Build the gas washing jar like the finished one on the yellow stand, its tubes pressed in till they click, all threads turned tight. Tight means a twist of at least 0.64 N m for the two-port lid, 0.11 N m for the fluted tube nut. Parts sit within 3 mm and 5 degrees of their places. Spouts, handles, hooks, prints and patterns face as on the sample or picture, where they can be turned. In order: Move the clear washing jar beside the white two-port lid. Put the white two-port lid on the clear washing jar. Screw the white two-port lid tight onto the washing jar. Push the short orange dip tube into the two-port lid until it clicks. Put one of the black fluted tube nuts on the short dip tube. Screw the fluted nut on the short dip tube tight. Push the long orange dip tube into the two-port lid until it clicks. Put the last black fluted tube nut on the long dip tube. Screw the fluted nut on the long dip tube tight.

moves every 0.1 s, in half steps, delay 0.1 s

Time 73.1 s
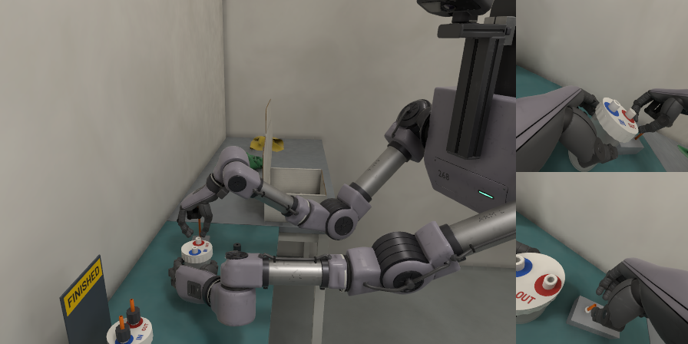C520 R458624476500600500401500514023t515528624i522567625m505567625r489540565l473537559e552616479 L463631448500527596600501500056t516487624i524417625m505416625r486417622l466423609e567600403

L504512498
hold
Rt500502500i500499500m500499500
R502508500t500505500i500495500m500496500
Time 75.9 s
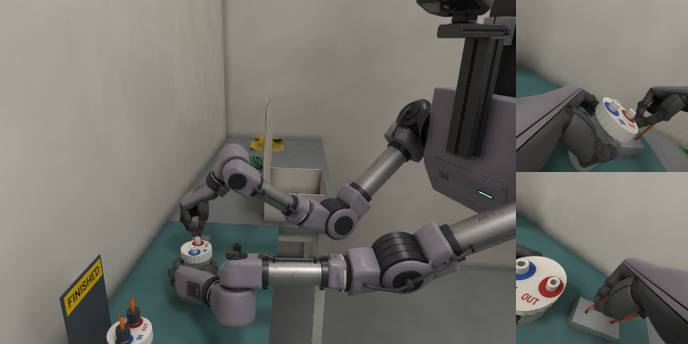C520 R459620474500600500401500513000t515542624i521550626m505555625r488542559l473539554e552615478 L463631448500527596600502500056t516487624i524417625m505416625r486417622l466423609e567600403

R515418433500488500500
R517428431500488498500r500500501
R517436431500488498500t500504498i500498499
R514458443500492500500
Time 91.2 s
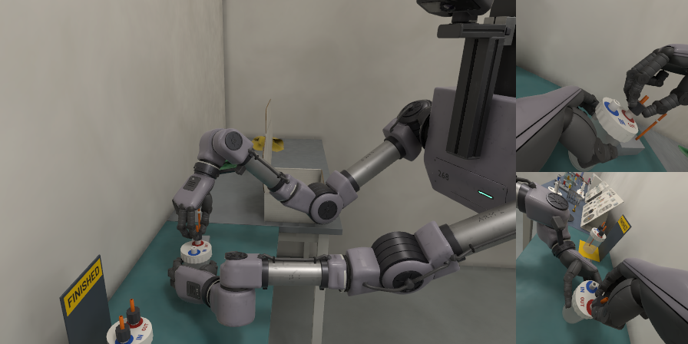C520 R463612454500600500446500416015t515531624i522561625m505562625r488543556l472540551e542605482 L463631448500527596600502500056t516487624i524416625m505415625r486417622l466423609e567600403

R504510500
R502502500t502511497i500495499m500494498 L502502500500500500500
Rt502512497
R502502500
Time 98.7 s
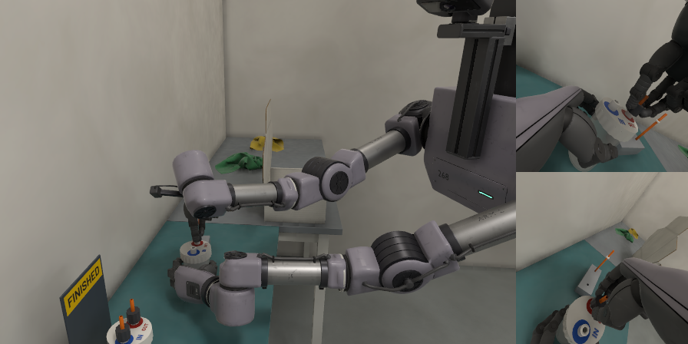C520 R462613454499600500497500600016t514530624i522562625m505560625r488543556l472540551e540578455 L463631448500527596600500500056t516487624i524416625m505415625r486417622l466423609e567600402

R504504498500420498500t500499500m500501500
R504502500500402498500t500499500i500501500m500501500
R504502500500396500500t500496500i500503500m500503500
R504502500500394500500t500496500i500505500m500507499r500498504l500499503
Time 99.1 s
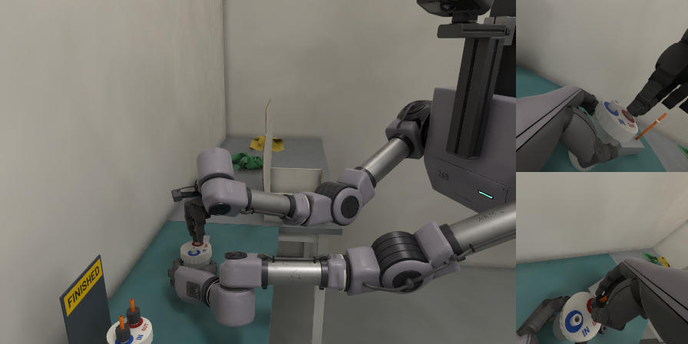C520 R463613454500600499447501585019t514529624i522564625m505562626r488543556l472540551e548595455 L463631448500527596600500499056t516487624i524416625m505415625r486417622l466423609e567600402

R504502500502394500500t501498500m500507499r500499505l500499504
R502500502502396500500i500502500r500499505l500499504
R502500502500394500500m500501500r500499506l500499505
R502500502500396500500m500499501
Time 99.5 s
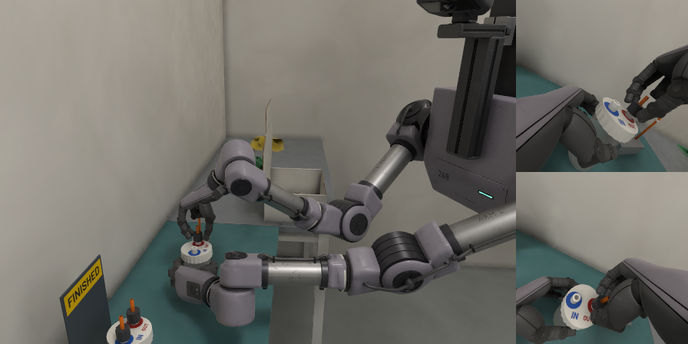C520 R463613453501600500403501524028t515525624i522568626m505569625r488542560l473539554e554607459 L463631448500527596600501499056t515487624i524416625m505415625r486417622l466423609e567600402

R502502502500396500500r500499504l500499504
R502500502498394500500m500499500
R502498502498394498500
R502500502500394498500
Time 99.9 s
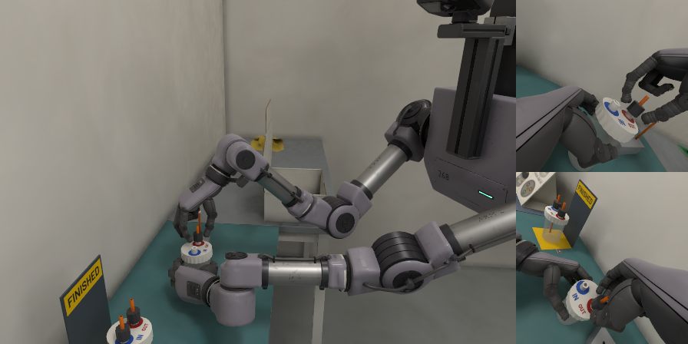C520 R463613454500600501413500450028t515526624i522568626m505569626r489540566l473538559e549610473 L463631448500527596600501499056t515487624i524417625m505415625r486417622l466423609e567600403

R502502502500394498500
R502500504498396498500
R500500504498394498500
R500500502500402498500
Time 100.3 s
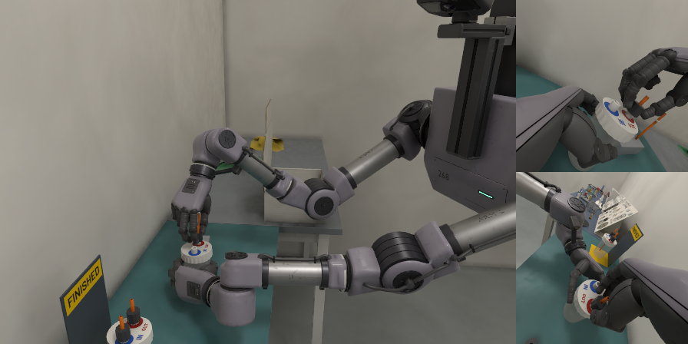C520 R463613454499600501472501404027t515526624i522568626m505568625r489540566l473538560e538601484 L463631448500527596600501500056t515487624i524417625m505415625r486417622l466423609e567600403

R502498500500438498500
R504498500498476498500
hold
hold
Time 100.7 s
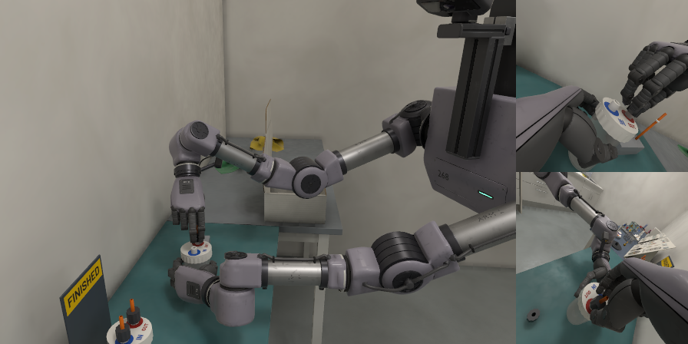C520 R463613454500600500519500402027t515526624i522568626m505568625r489540566l473538560e531588484 L463631448500527596600501499056t515487624i524417625m505415625r486417622l466423609e567600403

Rt500502500i500498500m500499500 Lt505441473i498535491r500510499
Rt500505500i499494500m500495500 Li498535491r500510499
R500502502502502500500t500505500 Li498535491r500510499
R500502502502506500500t500505500i499494500m500495500 Li498535491r500510499
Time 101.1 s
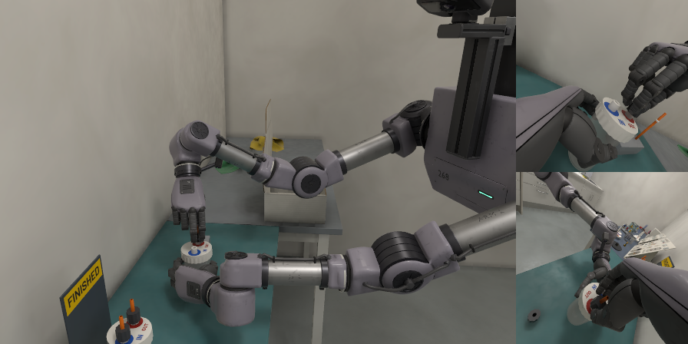C520 R463613454500600500519500402024t515528624i522566626m505567625r489540566l473538560e531588484 L463631448500527596600501499056t515487624i524417625m505415625r486417622l466423609e567600403

R502500500500516500500t500504500i500498500m500495500 Li498535491r500510499
R502502500500532500500t500499500i500499499m500495500 Li498535491r500510499
R502504500500562500500t500502499i500497499m500499500 Li498535491r500510499
R504502498500592500500t501509498i499493499m500498499r500500499l500500499 Li498535491r500510499
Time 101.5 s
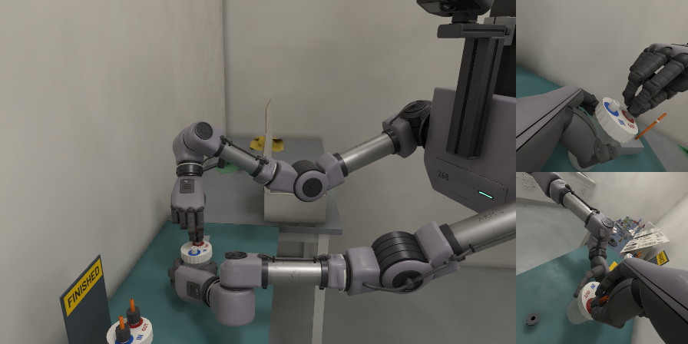C520 R463613454500600500506500400017t515530625i522563626m505561626r489540566l473538560e533591485 L463631448500527596600500499056t515487624i524417625m505415625r486417622l466423609e567600403

R504502500500606500500t502516496i499491498m500495497r500500497l500500497 Lt506441473r500510499
R504502498500608500500t503519494i499489496m500493496 Li498535491r500510499
R502502498500608500500i499489496r500500497l500500498 Li498535491r499510499
R502502496500608500500t504519494i499488496m500493497r500500497l500500498 Li498535491r499510499
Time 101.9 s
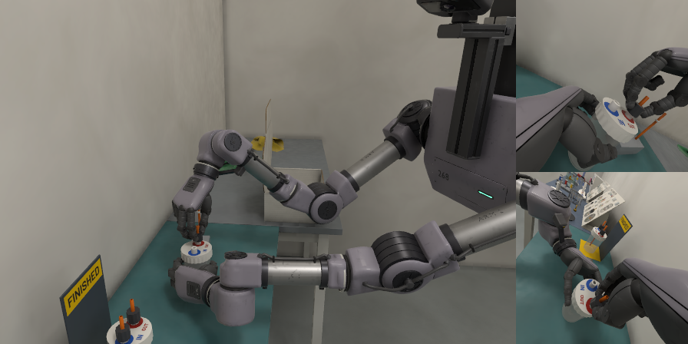C520 R463613454500600500439500421015t513531624i522562626m505560625r489540563l473538557e543607481 L463631448501527596600500499056t515487624i524417625m505415625r486417622l466423609e567600402

R502502496500610500500l500500498 Li498535491r499510499
R502502496502608500500m500494498r500500497l500500498 Li498535491r499510499
R502502496502608500500 Li498535491r499510499
R502502496502610500500t505519494r500501497l500501498 Li498535491r499510499
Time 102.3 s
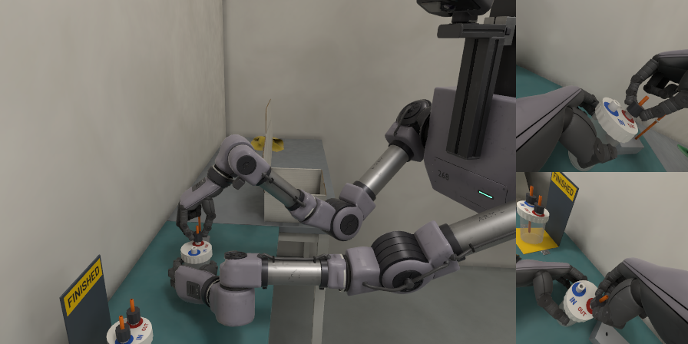C520 R463613454501600499401500488014t513531624i522562626m505560624r489540560l473538555e553610466 L463631448501527596600500499056t515487624i524416625m505415625r486417622l466423609e567600402

R500502496502608498500 Li498535491r499510499
R500502496502608498500 Li498535491r499510499
R500502496502608498500r500501499l500501498 Li498535491r499510499
R500502496502606498500 Li498535491r499510499
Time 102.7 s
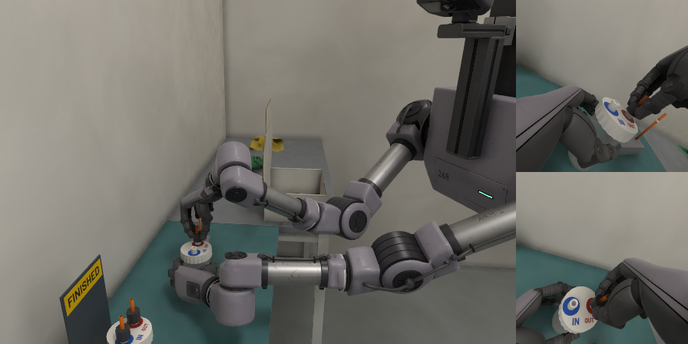C520 R463613454500600498422501563014t514531624i522562626m505560625r488541557l473539553e552602456 L463631448500527596600500499056t515487624i524416625m505415625r486417622l466423609e567600402

R500502498502600498500 Li498535491r499510499
R500502498502592498500t506519494r500501499l500501499 Li498535491r499510499
R502502500502570498500 Lt506442473i498535491r499510499
R502502502500534498500 Li498536491m500522495r499510499
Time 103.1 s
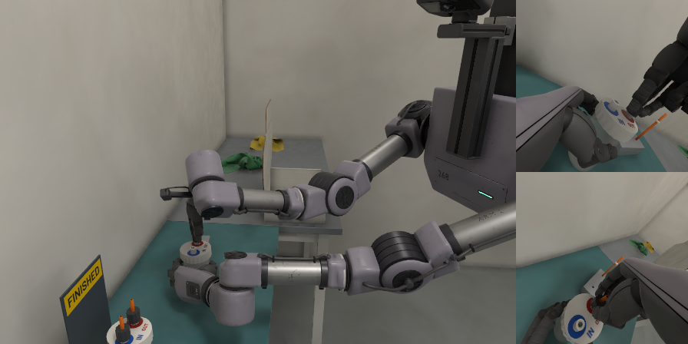C520 R463613453499600499484500599014t514531624i522562626m505560625r488542556l472540551e542584455 L463631447500527596600500500056t515487624i524416625m505415625r486417622l466423609e567600402

Li498536491r499510499
Li498536491r499510499
Li498536491r499510499
R502502500500500500500 Li498536491r499510499
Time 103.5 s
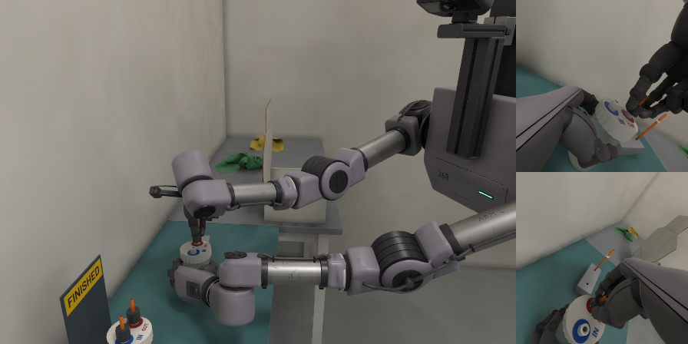C520 R463613454500600500500500600014t515531624i522562626m505560625r488543556l472540551e539577455 L463631448500527596600500500056t516487624i524416625m505415625r486417622l466423609e567600402

Li498536491r499510499
Li498536491r499510499
Li498536491r499510499
R502502500500498498500t503512497i499493498m500497499 Li498536491r499510499
R504502500500496498500t500502500i500499500m500499500 Li498536491r499510499
R504502498500484498500t500499500i500501500m500501500 Li498536491r499510499
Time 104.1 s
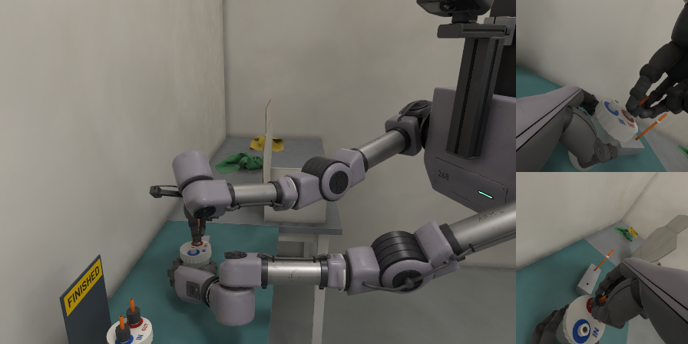C520 R463613454499600500500500600015t515531625i522562626m505560625r488543556l472540551e539578455 L463631448500527596600500500056t516487624i524416625m505415625r486417622l466423609e567600402

R502502498500460498500 Li498535491r499510499
R502502498500436498500t500499500i500501500m500501500 Li498535491r499510499
R504504500500416498500m500501500 Li498535491r499510499
R504504500500400500500t500496500i500504500m500504500 Li498535491r499510499
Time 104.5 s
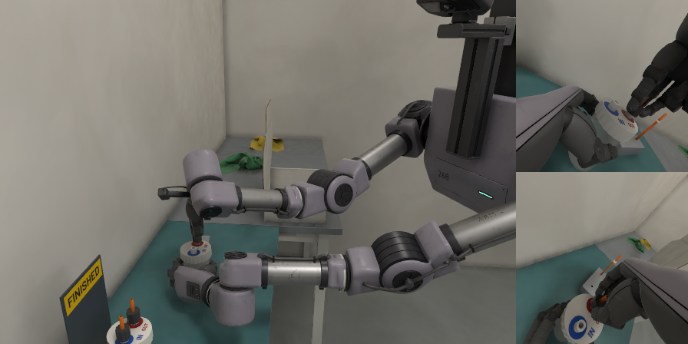C520 R463613453500600499474501597018t514529625i522564626m505562625r488543556l472540551e544588455 L463631448500527596600500500056t515487624i524416625m505415625r486417622l466423609e567600402

R504502500502396500500m500506499r500498504l500498503 Li498535491r499510499
R504500500502396500500i500503499m500507499r500497506l500499504 Li498535491r499510499
R504500502500396500500m500503500r500498507l500499504 Li498535491r499510499
R504500502500398500500t501500500r500499506l500499505 Li498535491r499510499
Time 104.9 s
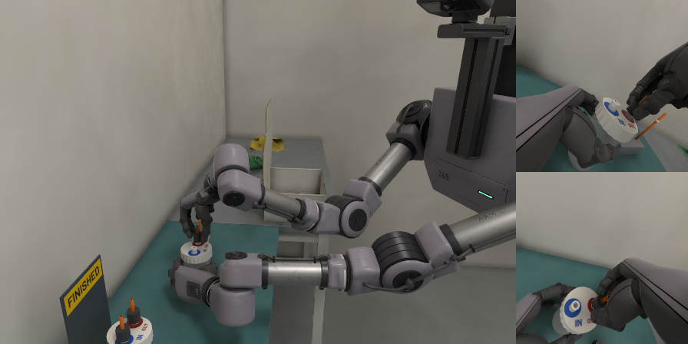C520 R463613453501600500415501553027t514526625i522568626m505568624r488541559l473539553e553604457 L463631448500527596600501499056t515487624i524416625m505415625r486417622l466423609e567600402

R502500502500394500500m500499501r500500504 Li498535491r499510499
R502500502500394500500l500499503 Li498535491r499510499
R502500502498396500500 Li498535491r499510499
R502500502498394500500l500500501 Li498535491r499510499
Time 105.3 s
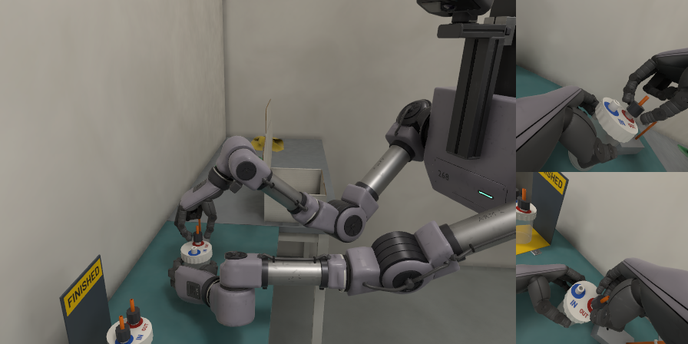C520 R463613454500600501404500472027t515526625i522568625m505568625r489540565l473538558e551610470 L463631448500527596600501499056t515487624i524416625m505415625r486417622l466423609e567600402

R502500502500394498500l500500501 Li498535491r499510499
R502500502500394498500 Li498535491r499510499
R502500502498394498500 Li498535491r499510499
R502500504498396498500 Li498535492r499510499
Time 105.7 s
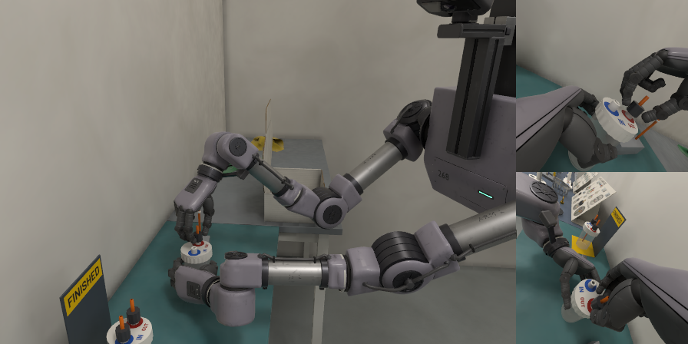C520 R463613454500600501443501418027t515526625i522568625m505568625r489540566l473538559e543606481 L463631448500527596600501499056t515487624i524416625m505415625r486417622l466423609e567600402

R500500504500398498500 Li498535491r499510499
R500500502500410498500 Li498535491r499510499
R502498500498450498500 Li498535491r499510499
Li498535492r499510499
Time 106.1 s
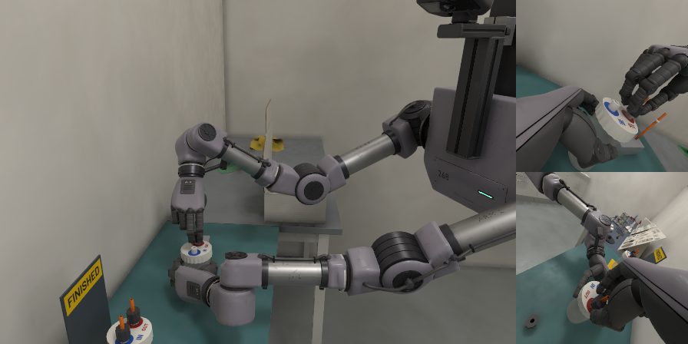C520 R463613454500600501511501401027t515526625i522568625m505568625r489540566l473538559e532590484 L463631448500527596600501499056t515487624i524416625m505415625r486417622l466423609e567600403

R504502502500498500500 Li498535492r499510499
Li498535491r499510499
Li498535491r499510499
Rt500504500i500498500m500497500 Li498535491r499510499
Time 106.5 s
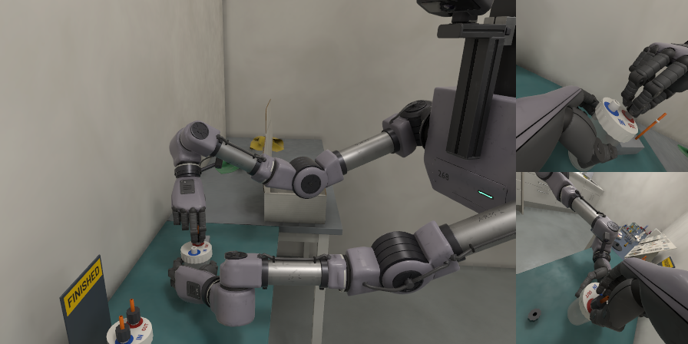C520 R463613454500600500519500402027t515526625i522568625m505568625r489540566l473538559e531588484 L463631448500527596600501499056t515487624i524416625m505415625r486417622l466423609e567600402

R502502500500502500500t500506500i500496500m500495500 Li498535491r499510499
Rt500506500m500495500 Li498535491r499510499
R502502500500504500500t500503500i500496500m500495500 Li498535491r499510499
R502502500500508500500t500500499i500496500m500495500 Li498535491r499510499
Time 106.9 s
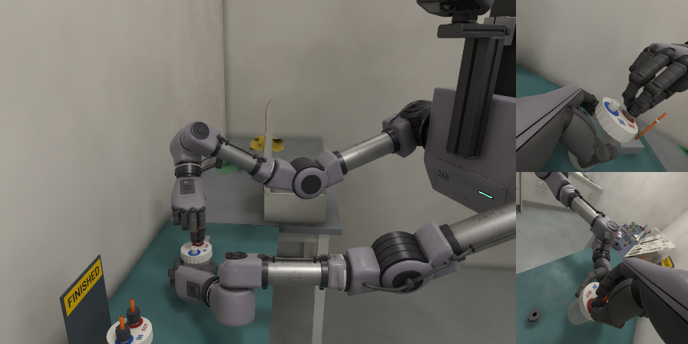C520 R463613454500600500518500402019t515530625i522565625m505563626r489540566l473538559e532588484 L463631448500527596600501499056t515487624i524416625m505415625r486417622l466423609e567600402

R502502500500520498500t500500499i500496500m500499499 Li498535492r499510499
R502502500502540498500t500506499i500499500m500498499 Li498535492r499510499
R502502502502572500500t501514497i500498499m500496498r500500499l500500499 Li498535491r499510499
R504504500500598500500t502519495i500494498m500492497r500500497l500500497 Li498535491r499510499
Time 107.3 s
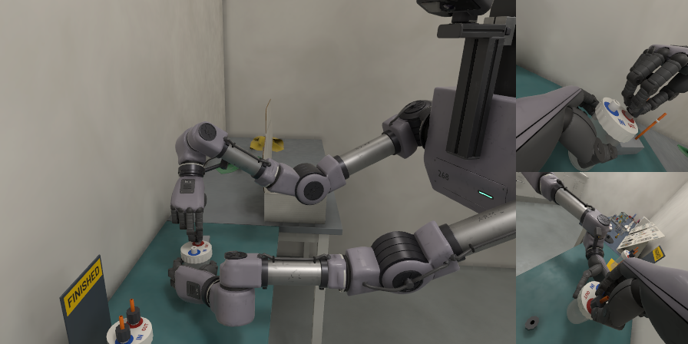C520 R463613454500600501496501400017t514530625i522563626m505562625r489540565l473538559e533593485 L463631448500527596600501499056t515487624i524416625m505415625r486417622l466423609e567600402

R504504498498608500500t503519494i499492497m500491496 Li498535491r499510499
R502502496500606500500i499491497r500500497l500500498 Li498535491r499510499
R502502496500608500500r500500497l500500498 Li498535491r499510499
R502502498500608500500l500500498 Li498535491r499510499
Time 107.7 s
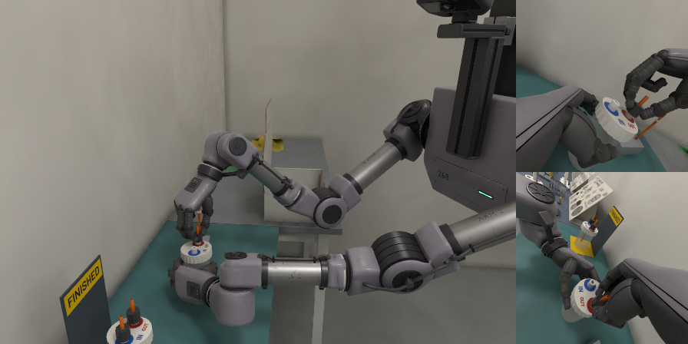C520 R463613454501600500427500432014t514532624i522563625m505561625r489540562l473538556e544608480 L463631448501527596600500499056t515487624i524416625m505415625r486417622l466423609e567600402

R502502498502608500500m500492497r500500497l500500498 Li498535491r499510499
R502502498502608500500 Li498535491r499510499
R502502498502608500500r500501497l500501498 Li498535491r499510499
R500502498504606498500 Li498535491r499510499
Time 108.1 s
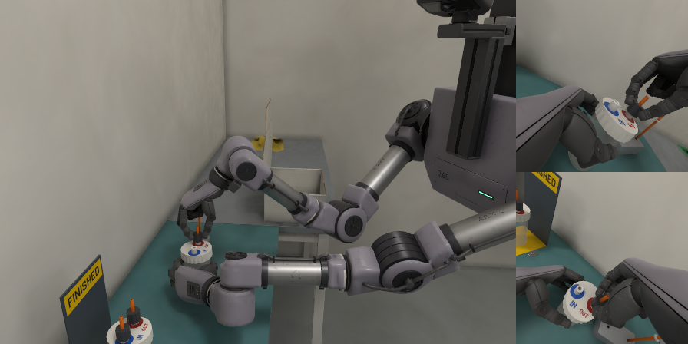C520 R463613454500600498400500505014t514532624i522563625m505561625r489540559l473538554e553610464 L463631448501527596600501499056t515487624i524416625m505415625r486416621l466423609e567600402

R500502496504606498500 Li498535491r499510499
R500502498502610500500r500501499l500501498 Li498535491r499510499
R500502498502608500500 Lr499510499
R500502498502606498500 Lt507442473i498535491r499510499
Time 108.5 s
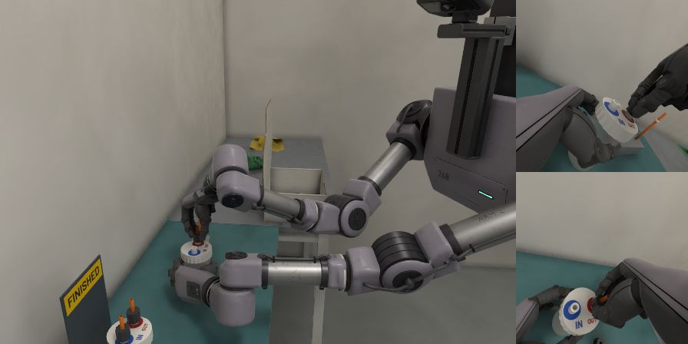C520 R463613454500600499440501580014t514532624i522563625m505561625r488542556l472539551e550598455 L463631448500527596600501500056t515487624i524416625m505415625r486416621l466423609e567600402

R500502498500598498500t504518494r500501499l500501499 Li498535491r499510499
R500502500500588498500 Li498535491r499510499
R504502502502560498500 Li498535491r499509499
R504502502500526498500 Li498536491r499510499
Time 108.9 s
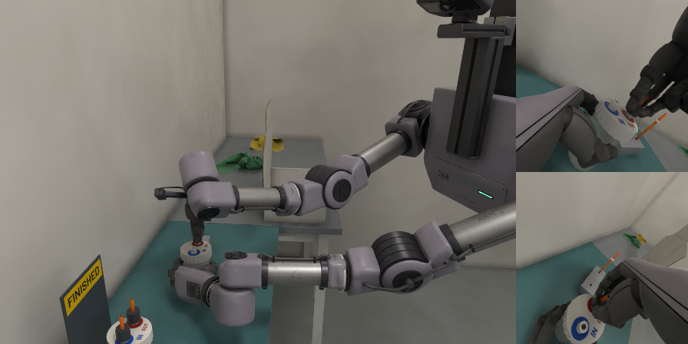C520 R462613454499600500494500600014t514532624i522563625m505561625r488543556l472540551e541583455 L463631448500527596600500500056t516487624i524416625m505415625r486417621l466423609e567600402

Rt503516495i499492498 Li498535492r499509499
Rt503512496i499494498m500494498 Li498535491r499509499
Rt502510497i500495498m500495498 Li498535491r499510499
R502502500500498500500t501504499i500498499m500498499 Li498535491r499509499
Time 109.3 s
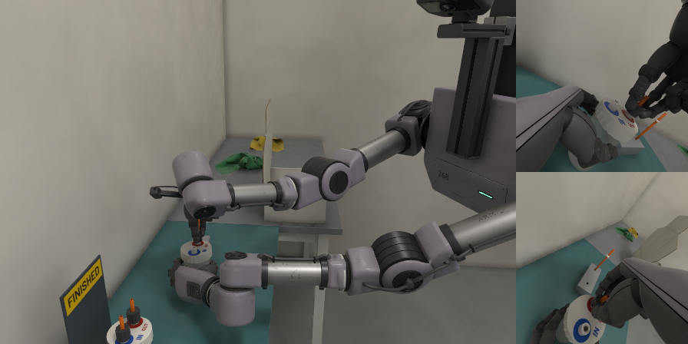C520 R463613454500600499499501600015t515532624i522563625m505561625r488543555l472540551e539578455 L463631448500527596600501499056t516487624i524416625m505415625r486417621l466423609e567600402

R502502500500494500500t499500500i500500501m500501500 Li498535491r499509499
R502502498500474500500i500501500 Lt506442473i498535491r499509499
R502502498500450500500t500500499m500501500 Li498535491r499509499
R504502500500426500500t500499500i500501500m500501500 Li498535492r499509499
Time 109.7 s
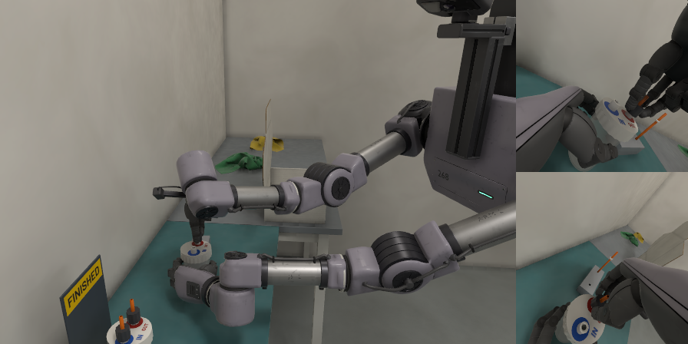C520 R463613453500600499487501599018t515531625i522565625m505563625r488543555l472540551e541581455 L463631448500527596600501499056t516487624i524416625m505415625r486417621l466423609e567600402

R504502500500406500500t500498500i500502500m500502500 Li498535492r499509499
R504502502502396500500t500494500i500505500m500505500r500499502l500499502 Li498535491r499509499
R504502502502396500500t500496500i500504500m500505500r500499505l501498505 Li498535491r499510499
R504500502500396500500i500501500m500503500r500499506l501497506 Li498535491r499510499
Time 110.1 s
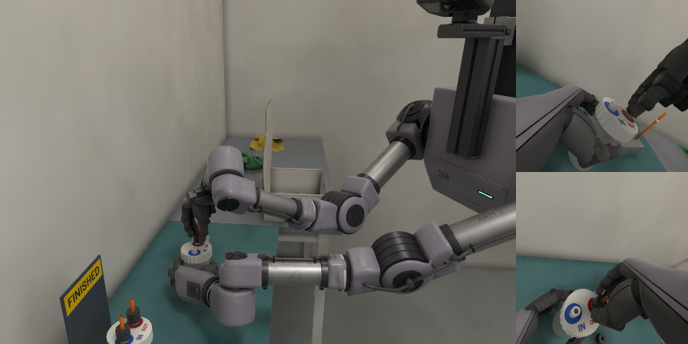C520 R463613454500600499427501568026t515527624i522568625m505567625r488542557l472540552e550599455 L463631448500527596600501499056t516487624i524416625m505415625r486417621l466423609e567600402

R504500502500398500500r500499505l500499505 Li498535492r499510499
R502500502500396502500r500499505l500500504 Li498535492r499510499
R502500502500394502500r500499504 Li498535491r499510499
R502500502500394500500 Li498535491r499510499
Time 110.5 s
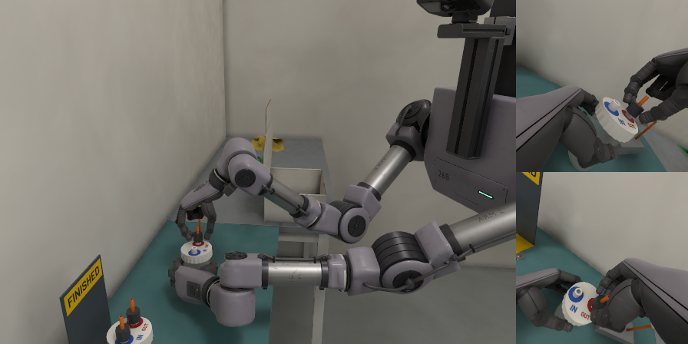C520 R463613454500600500400500500028t515525624i522568625m505569625r489541564l473538558e554609462 L463631448500527596600501499056t516487624i524416625m505415625r486417621l466423609e567600402

R502502500500394498500 Li498535491r499510499
R502500500500394498500r500500501 Li498535492r499510499
R502500502500394498500 Li498535492r499510499
R502500504498398498500 Lt506442473i498535491r499510499
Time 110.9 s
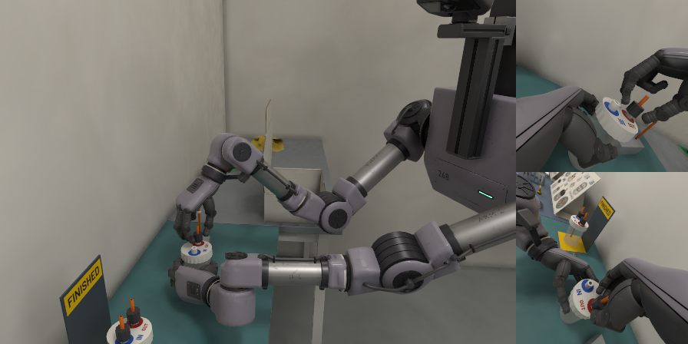C520 R463613454500600501429501430028t515525624i522568625m505569625r489540566l473538559e547609476 L463631448500527596600501499056t516487624i524416625m505415625r486417621l466423609e567600402

R502500504498398498500 Li498535491r499509499
R500500504500396498500 Li498535492r499510499
R500500502500396498500 Li498535492r499510499
R502498500498430498500 Li498535491r499510499
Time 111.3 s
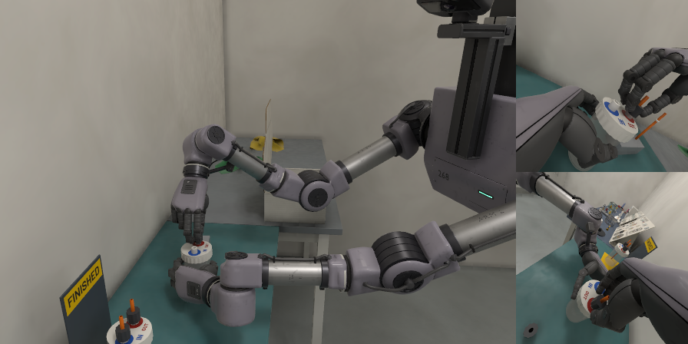C520 R463613454500600501497501400028t515525624i522568625m505569625r489540566l473538559e536597485 L463631448500527596600501500056t516487624i524416625m505415625r486417621l466423609e567600402

R504500500 Li498535491r499509499
R504502502500494500500 Li498535492r499509499
Li498535492r499509499
Li498535491r499510499
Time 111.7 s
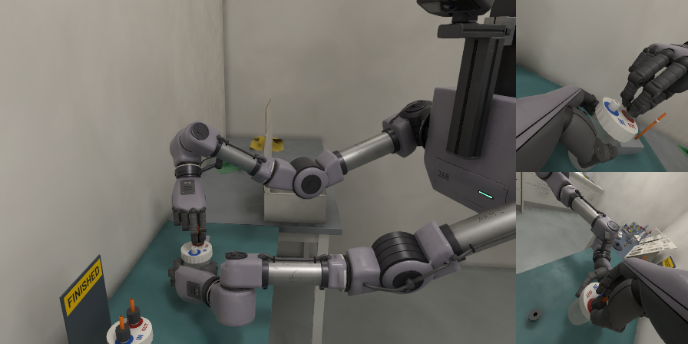C520 R463613454500600500519500402028t515525624i522568625m505569625r489540566l473538559e532588484 L463631448500527596600501499056t516487624i524416625m505415625r486417621l466423609e567600403

Rt500501500i500499500m500499500 Li498535491r499510499
R502502500500502500500t500505500i500496500m500495500 Li498535492r499509499
Rt500505500i500495500m500495500 Li498535492r499509499
R502502500500502500500t500505500i500495500m500495500 Li498535492r499509499
R502502500500504500500t500502500i500495500m500495500 Li498535491r499510499
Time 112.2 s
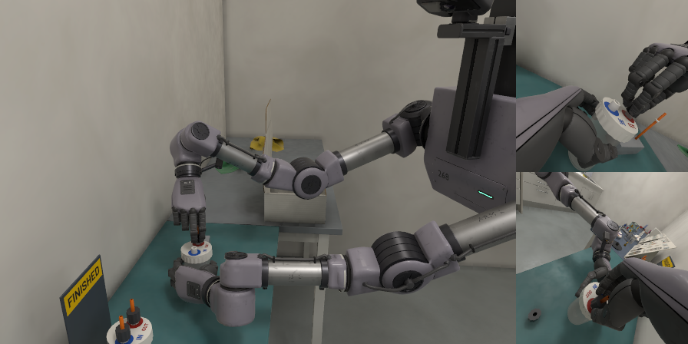C520 R463613454500600500518500402021t515529625i522565625m505565625r489540566l473538559e532588484 L463631448500527596600501499056t516487624i524416625m505415625r486416621l466423609e567600403

R502502500500514498500t500499500i500495500m500495500 Li498535491r499510499
R502502500500528498500t501502499i500499499m500499499 Li498535492r499509499
R502502500500556500500t501510497i500497498m500497498r500500499 Li498535492r499509499
R502502500502586500500t502517495i500495498m500495497r500500497l500500497 Li498535491r499509499
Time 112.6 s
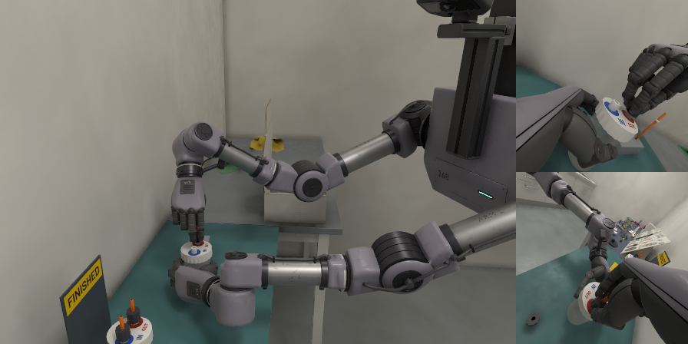C520 R463613454500600500508500400018t514528625i522561626m505561626r489540566l473538559e533591485 L463631448500527596600501499056t516487624i524416625m505415625r486417621l466423609e567600403

R504502500500602500500t502519495i499492498m500492497 Li498535491r499509499
R502502498500606500500t502517495i499491498r500500497 Li498535491r499510499
R502502498500610500500r500500497l500500498 Li498535492r499510499
R502502498500610500500i499491497l500500498 Li498535492r499510499
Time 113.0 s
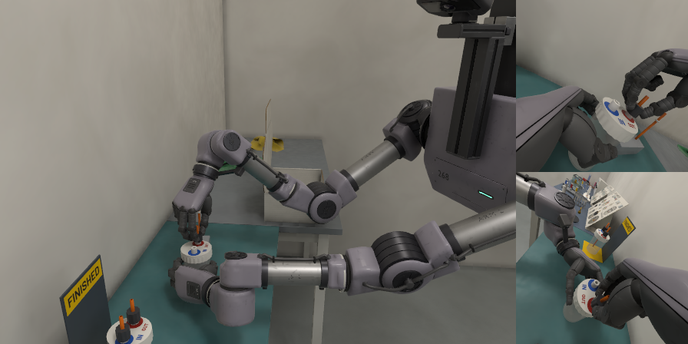C520 R463613454500600500443500418015t515532624i522562625m505562625r489540563l473538556e543606481 L463631448500527596600501499056t516487624i524416625m505415625r486416621l466423609e567600402

R502502498500610500500m500492496r500500497l500500498 Lt505442473i498535491r499509499
R502502498502608500500 Li498535491r499510499
R502502498502606500500r500501497l500501498 Li498535492r499510499
R500502498502610498500 Li498535492r499510499
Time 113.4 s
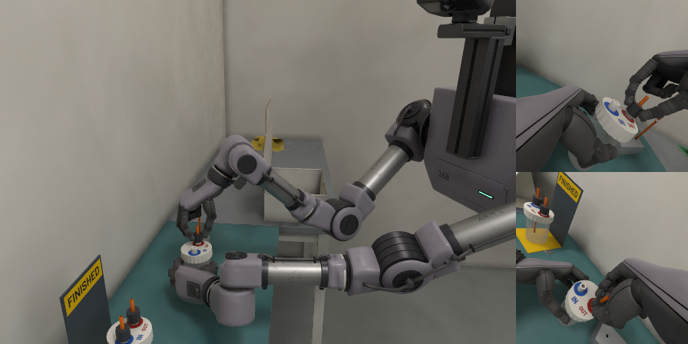C520 R463613454500600499401500484014t514532624i522562625m505561625r489540559l473538554e553610466 L463631448501527596600501499056t515487624i524416625m505415625r486416621l466423609e567600402

R500502498502608498500 Li498535492r499510499
R500502498504610498500m500492497r500501498l500501498 Li498535491r499510499
R502502498502610500500 Li498535492r499510499
R502502500502610500500 Lt506442473i498535492r499510499
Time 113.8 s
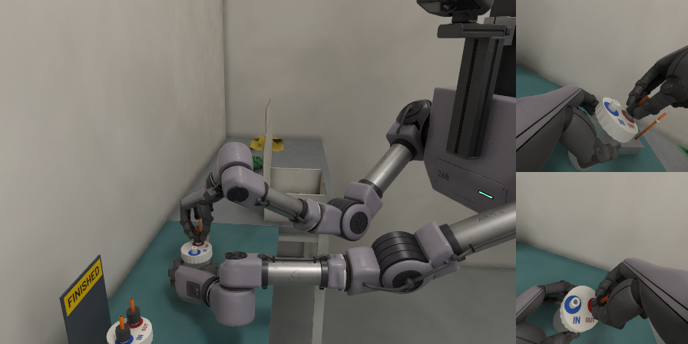C520 R463614454500600499419501559014t514532624i522562625m505561625r488542557l472539552e553603456 L463631448501527596600500499056t515487624i524416625m505415625r486416621l466423609e567600403

R500502500500600500500 Li498535492r499509499
R500502500500592498500 Li498535492r499510499
R502502500500574498500 Li498535492r499509499
R504500500500542500500 Li498535491r499510499
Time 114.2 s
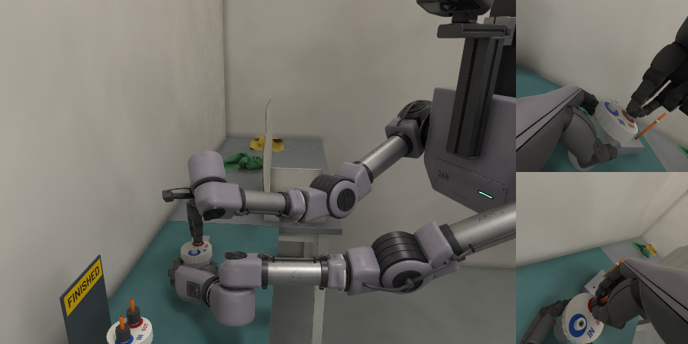C520 R463614454500600500480500598014t514532624i522562625m505562625r488542556l472540551e543585455 L463631448500527596600500499056t515487624i524416625m505415625r486416621l466423609e567600402

R504500500500514500500 Li498535492r499509499
Li498535492r499509499
Li498535492r499510499
R502502500t501510497i500495498m500495498r500501500 Li498535491r499510499
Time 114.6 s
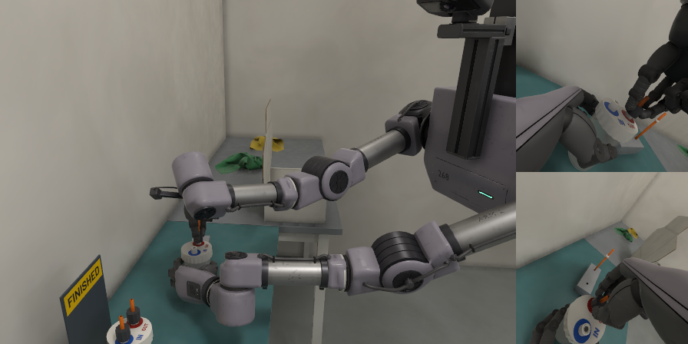C520 R463613454500600500500500600015t514532624i522562625m505562625r488542556l472540551e539577455 L463631448501527596600500499056t515487624i524416626m505415625r486416621l466423609e567600402

R502502500500496500500t500502500i500499500m500499500r500501500 Lt507442473i498535491r499510499
R502502500500486500500t500499500i500501500m500501500r500499500 Li498535492r499510499
R502502498498462500500r500499500 Li498535492r499509499
R502502498498438500500t500499500i500501500m500501500 Li498535492r499509499
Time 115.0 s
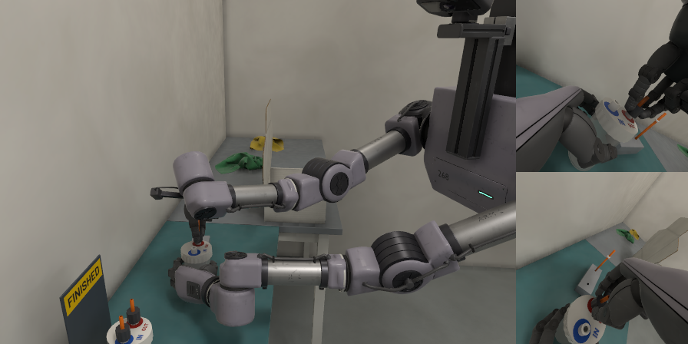C520 R463613454500600500495500600017t514530624i522563625m505562626r488543556l472540551e540579455 L463631448501527596600500499056t515487624i524416625m505415625r486416621l466423609e567600402

R504502500500414500500i500501500m500501500 Li498535491r499509499
R504502500502400500500t500496500i500503500m500504500 Li498535491r499509500
R504502502502396500500t500496500i500504500m500505500r500499504l500499503 Li498535492r499509500
R504502502500396500500m500503500r500499505l501498505 Li498535492r499510499
